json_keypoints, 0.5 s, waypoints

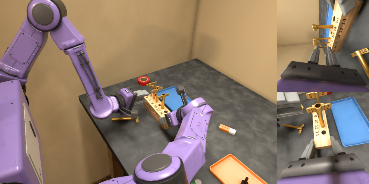R 596 86 43, -4 71 -70, 100 5 0, 50. L 536 192 98, 91 31 -27, -31 9 -95, 25. Camera 220 -481 658, 32 74 -59, 91 -40 -1
{"right": {"points": [600.0, 0.4, 127.3, 560.7, 84.0, 43.2, 630.3, 87.7, 43.2]}, "left": {"points": [426.5, 154.2, 130.1, 528.9, 193.7, 76.6, 542.7, 189.9, 119.2]}}

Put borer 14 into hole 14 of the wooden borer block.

{"right": {"points": [600.1, 0.6, 127.3, 564.8, 84.3, 43.0, 626.3, 87.5, 43.0]}, "left": {"points": [434.1, 129.4, 156.1, 490.0, 173.5, 56.6, 527.6, 161.9, 84.1]}}
